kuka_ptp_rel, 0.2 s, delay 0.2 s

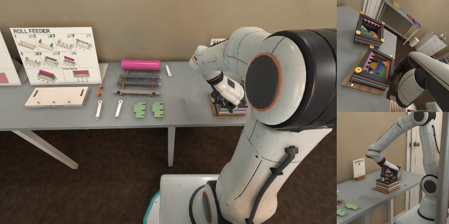R joints -4 8 121 -62 79 105, 487 -105 864, 2 0 -100, -20 -98 0, 0, tips 24 52 154, 26 82 156, 9 62 99, -14 57 88, -31 57 79. Torso joints 417. Base. Head 0 54. Camera 13 156 1473, 58 0 -81, 0 -100 0

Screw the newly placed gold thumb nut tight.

PTP_REL {A1 4.29, A2 6.24, A3 -9.00, A4 5.25, A5 12.15, A6 9.11}
SET_thumb({thumb_x 0.2, thumb_y 2.1, thumb_z -1.2})
SET_index({index_x 0.2, index_y -1.6, index_z -1.3})
SET_middle({middle_x 0.0, middle_y 0.0, middle_z -1.0})
SET_ring({ring_x 0.0, ring_y 0.1, ring_z -1.0})
SET_little({little_x 0.5, little_y 0.5, little_z -1.4})
